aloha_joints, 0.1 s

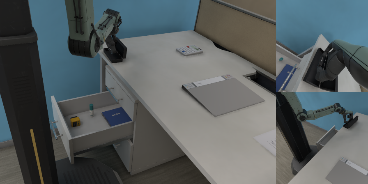R joints -51 2 93 11 -56 -41, 382 427 794, 25 -1 -97, 11 99 2, 31, tips 20 21 134, 21 90 135, 8 54 76, -13 52 68. Torso joints 717. Camera -138 -796 1394, 42 72 -55, 88 -46 7
[-0.886, 0.033, 1.626, 0.198, -0.983, -0.710, 0.27, 0.020, 0.021, 0.134, 0.021, 0.090, 0.135, 0.008, 0.054, 0.076, -0.013, 0.052, 0.068, 0.717]

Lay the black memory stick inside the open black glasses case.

[-0.875, 0.039, 1.552, 0.216, -0.914, -0.741, 0.14, 0.021, 0.030, 0.132, 0.022, 0.082, 0.134, 0.008, 0.054, 0.076, -0.013, 0.052, 0.067, 0.718]
